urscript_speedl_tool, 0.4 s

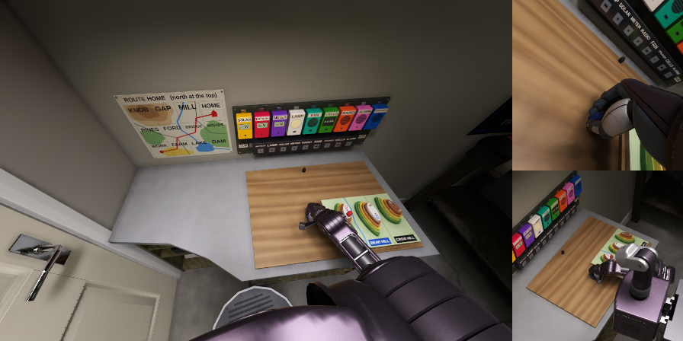R 212 655 297, 0 100 0, 6 0 100, 8, tips 13 29 104, 18 48 105, 3 51 105, -10 44 102, -24 45 92. Base. Head -17 50. Camera 680, 0 77 64, 100 0 0

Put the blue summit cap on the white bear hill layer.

speedl(in_tool([-0.005, 0.003, -0.039, 0.00, 0.00, 0.02]), a=5)
rq_move(255)
set_thumb([-0.001, -0.013, 0.005])
set_index([0.000, 0.006, 0.002])
set_middle([0.002, 0.000, 0.000])
set_ring([0.000, 0.000, 0.000])
set_little([0.000, 0.000, 0.000])
set_base([0.000, 0.000, 0.000])
set_head([0.00, 0.00])
